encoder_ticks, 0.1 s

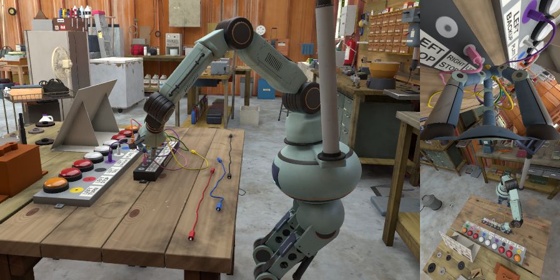R joints -33 41 88 -54 62 129, 531 160 74, 32 -58 -75, 36 -66 66, 1, tips 0 -5 142, 10 2 144, -10 1 144. Torso joints 266. Base. Camera 200 1369 464, 9 -96 -27, -100 -9 1
1674,2511,3052,1430,2757,3514,1,0,-5,142,10,2,144,-10,1,144,266,0,0,2048

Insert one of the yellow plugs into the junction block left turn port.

1671,2526,3028,1449,2777,3487,25,0,12,129,-21,-12,118,22,-13,118,266,0,0,2048
